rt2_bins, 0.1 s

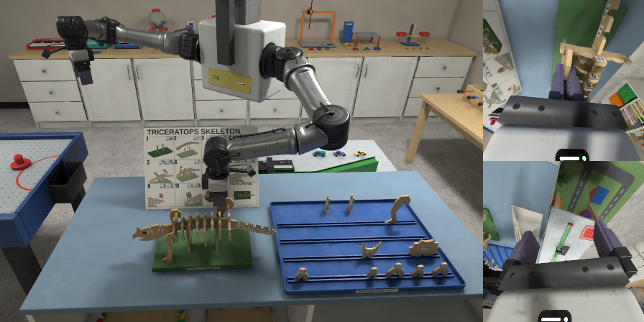R 463 -388 420, 0 0 -100, -40 -91 0, 94. L 507 264 165, -1 0 -100, 79 61 0, 6. Base. Camera 1126 765 813, -70 -47 -53, -56 83 0

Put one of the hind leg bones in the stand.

0 128 128 128 128 128 128 0 127 128 126 128 128 128 255 128 128 128
